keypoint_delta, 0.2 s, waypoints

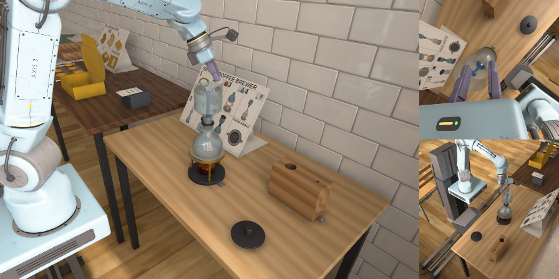R 24 250 771, 47 88 -5, -7 -3 -100, 32. Camera 641, 1 51 86, 100 -2 0

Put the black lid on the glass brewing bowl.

R518520459507497502503495486
